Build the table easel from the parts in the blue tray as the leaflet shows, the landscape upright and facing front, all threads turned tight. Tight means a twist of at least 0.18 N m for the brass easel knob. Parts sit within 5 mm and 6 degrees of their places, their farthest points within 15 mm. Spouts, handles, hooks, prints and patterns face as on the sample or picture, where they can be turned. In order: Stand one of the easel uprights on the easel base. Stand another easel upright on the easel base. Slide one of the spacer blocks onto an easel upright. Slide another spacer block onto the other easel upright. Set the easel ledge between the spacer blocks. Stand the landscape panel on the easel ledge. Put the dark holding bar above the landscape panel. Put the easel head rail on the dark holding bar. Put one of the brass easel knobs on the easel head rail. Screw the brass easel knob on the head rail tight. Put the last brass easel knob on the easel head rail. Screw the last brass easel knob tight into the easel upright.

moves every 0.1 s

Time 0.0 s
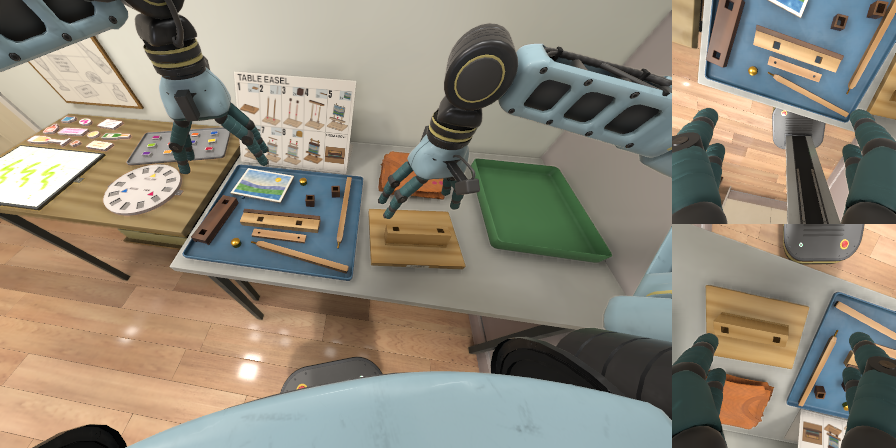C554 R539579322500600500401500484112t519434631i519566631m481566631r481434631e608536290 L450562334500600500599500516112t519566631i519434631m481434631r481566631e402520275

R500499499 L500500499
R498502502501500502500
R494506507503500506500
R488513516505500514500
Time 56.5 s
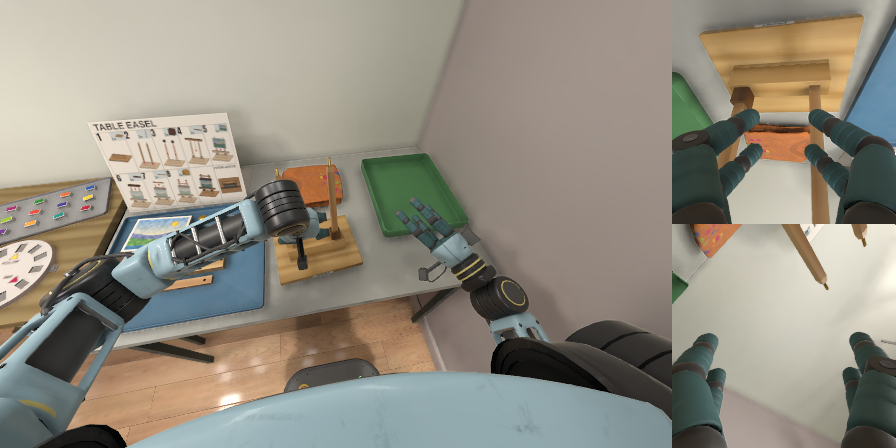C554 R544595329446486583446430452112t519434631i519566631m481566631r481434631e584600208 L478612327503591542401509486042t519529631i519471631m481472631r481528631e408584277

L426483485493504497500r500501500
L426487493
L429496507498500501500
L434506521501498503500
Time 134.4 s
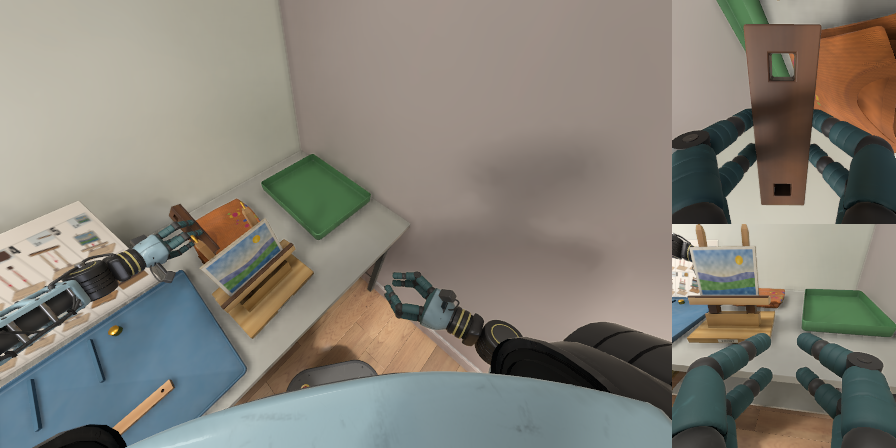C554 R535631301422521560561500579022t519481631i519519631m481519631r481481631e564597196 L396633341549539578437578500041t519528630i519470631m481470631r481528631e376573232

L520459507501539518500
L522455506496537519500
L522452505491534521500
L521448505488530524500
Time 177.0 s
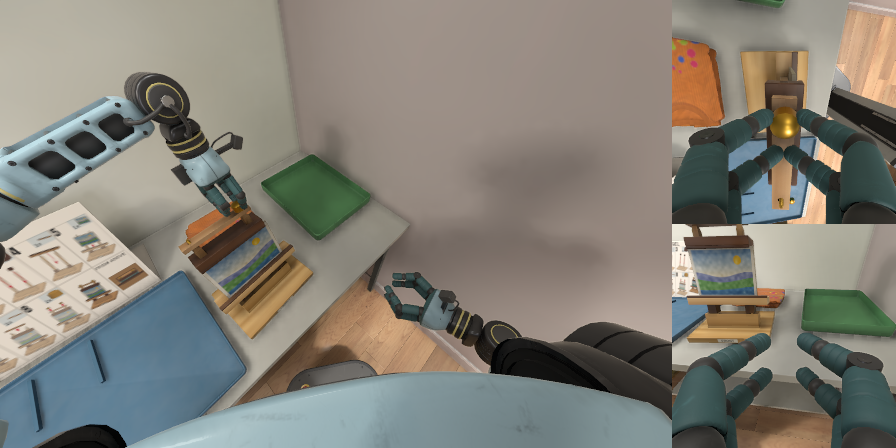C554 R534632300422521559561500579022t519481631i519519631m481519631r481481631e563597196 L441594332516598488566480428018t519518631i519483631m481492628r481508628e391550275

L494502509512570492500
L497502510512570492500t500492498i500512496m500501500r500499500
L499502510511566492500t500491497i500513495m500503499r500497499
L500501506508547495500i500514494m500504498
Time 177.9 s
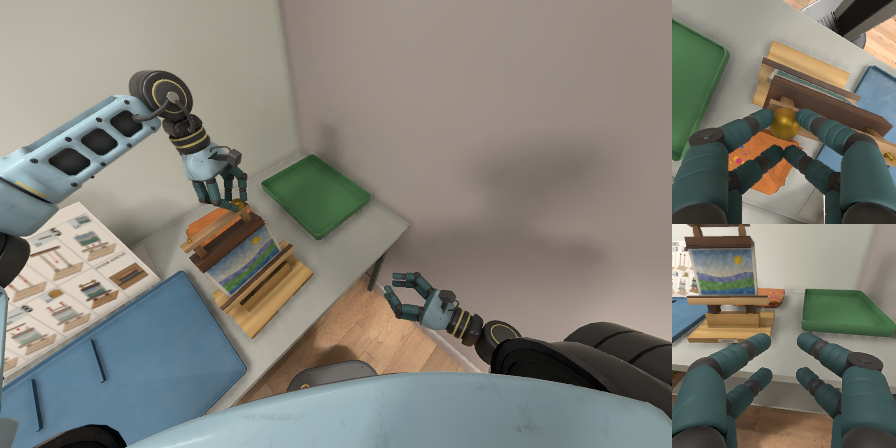C554 R534632300422521559561500579022t519481631i519519631m481519631r481481631e563597196 L440595337517598488467494406019t519518631i519483631m481492628r481507628e394552278

Lt500498499i500503499m500500499r500500499
Lt500501500i500499500m500499500r500501500
Lt500503500i500497500m500497500r500504500
Lt500505500i500495500m500495501r500505501
Lt500512500i500489500m500484502r500516502
Lt500508500i500491500m500484502r500516502
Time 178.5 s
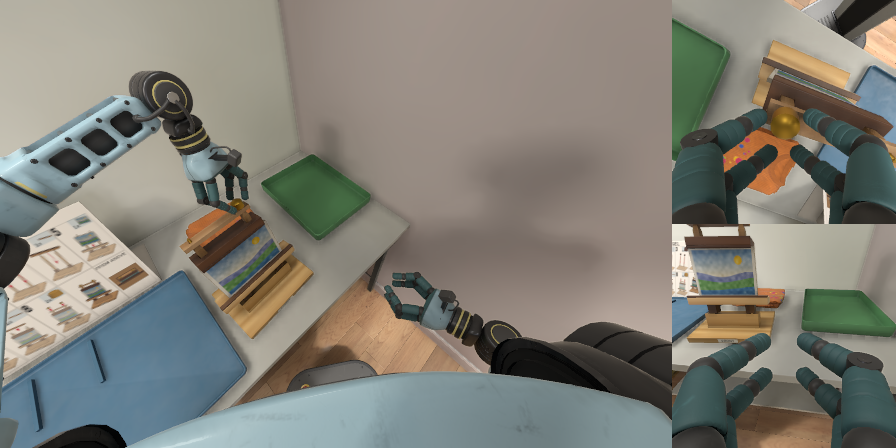C554 R535632300422521559561500579022t519481631i519519631m481519631r481481631e563597196 L440595337517598488468494406035t519527631i519475631m481483629r481517629e394552278

Lm500487502r500513502
Li500498500m500492501r500508501
Lt500499500r500504501
hold
hold
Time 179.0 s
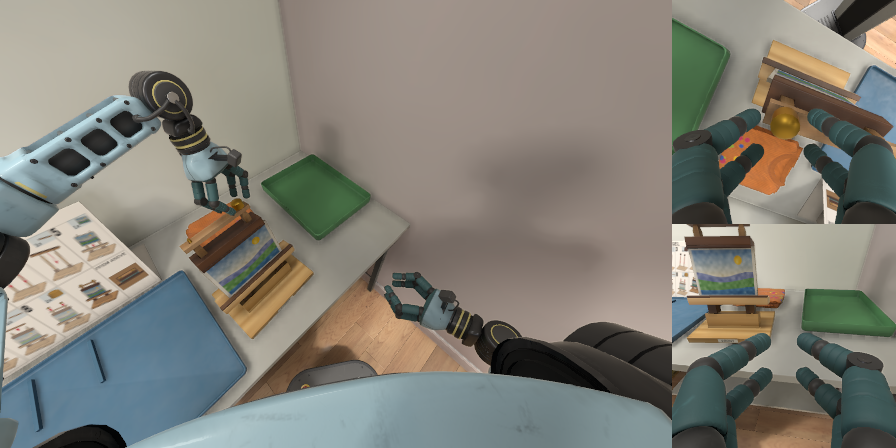C554 R535632300422521559561500579022t519481631i519519631m481519631r481481631e563597196 L440595337517598488468494406040t519528631i519472631m481473630r481527631e394552278

L500499499500498501500t500497500i500505500m500504500r500496500
L500499498499493501500t500490498i500517496m500516497r500483496e499495500
L500499497497485502500t500496499i500507499m500506499r500493499
L500499496495475503500t500501501i500497501m500497501r500503501
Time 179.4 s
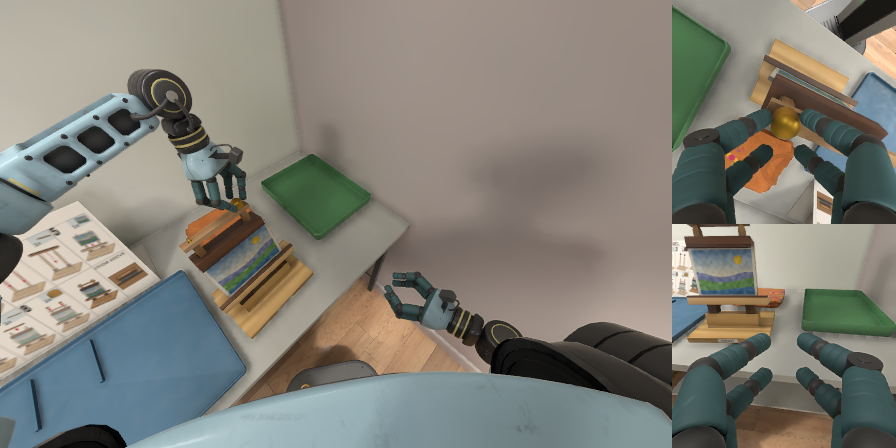C554 R534631300422521559561500579022t519481631i519519631m481519631r481481631e563596196 L440594337516598488478492403024t519522630i519481630m481481629r481518629e394551277

L498498495493459505500
L497498493490445506500
L497498490489436507500
L499498488488433507500i500499500
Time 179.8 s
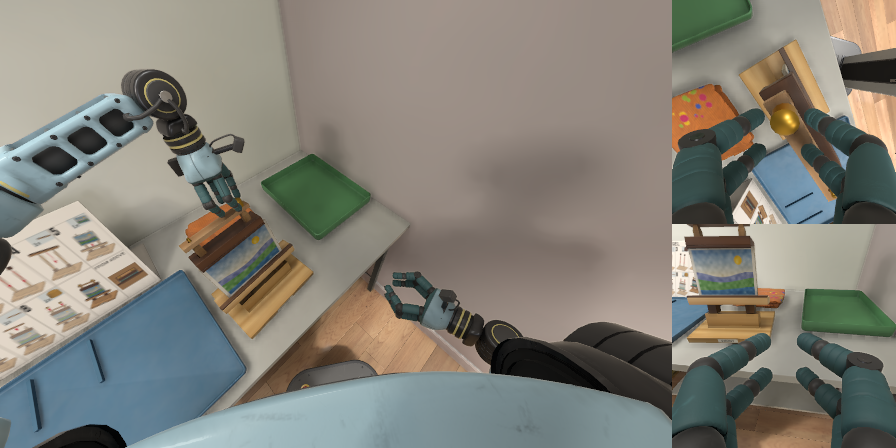C554 R535631300422521559561500579022t519481631i519519631m481519631r481481631e563596196 L439594334517598487543481412034t519525631i519475631m481475631r481525631e392550276

L503497489488433508500
L507497491488433508500
Re501500500 L509497494488432509500e500493500
L511497496488432509500e502493502
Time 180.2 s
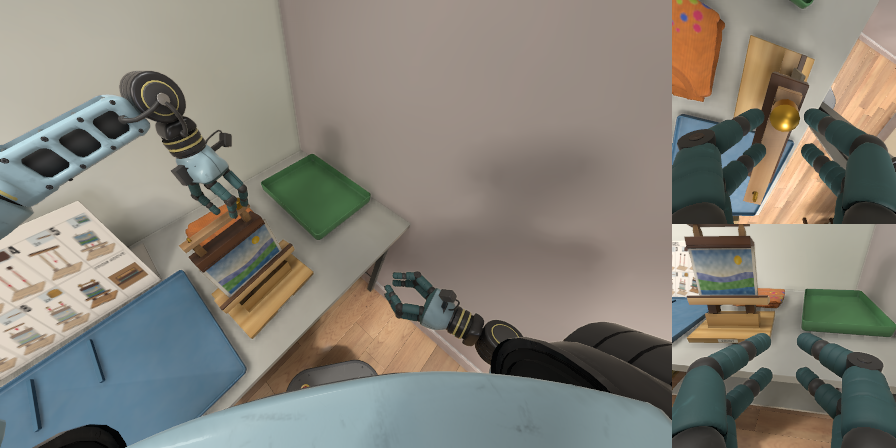C554 R535631300422521559561500579022t519481631i519519631m481519631r481481631e564596196 L441593332517598487595480474034t519525631i519475631m481475631r481525631e391549275

L511497498488432508500e503493503
L512498500488432508500e505495505
L511498503488432508500e507494507
L510498505487433509500e509493508
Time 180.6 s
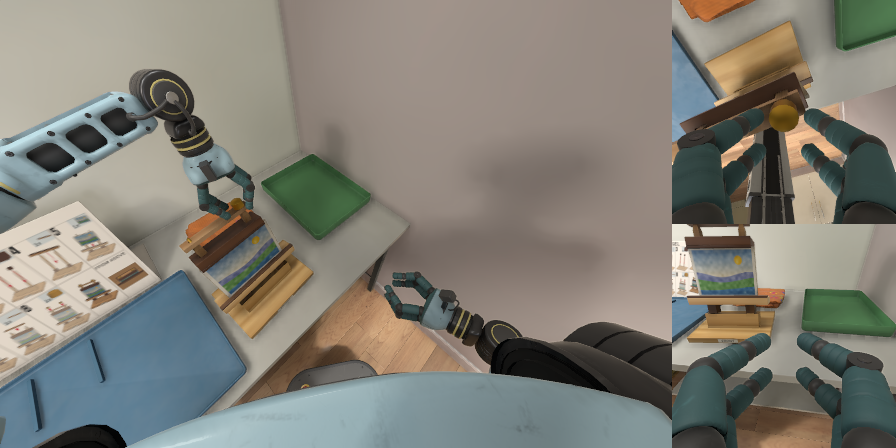C554 R535632300422521559561500579022t519481631i519519631m481519631r481481631e564596196 L445592332518598487583492555034t519525631i519475631m481475631r481525631e392547276

L508499507487433509500
L506499508488432509500
L504500509488432509500
L502500509488432509500
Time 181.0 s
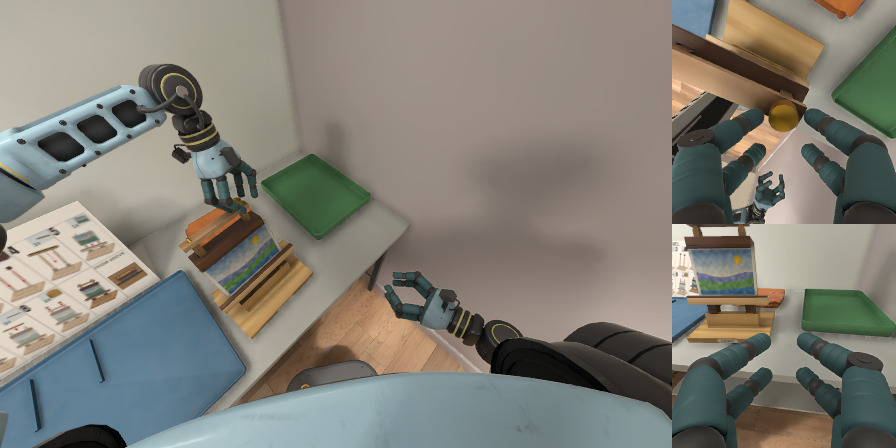C554 R534631300422521559561500579022t519481631i519519631m481519631r481481631e564596196 L447592336518598487517510598034t519525631i519475631m481475631r481525631e395545278

L500501509488433509500
L498501509488433509500
L496502508488433509500
L494501508488432509500e504492502
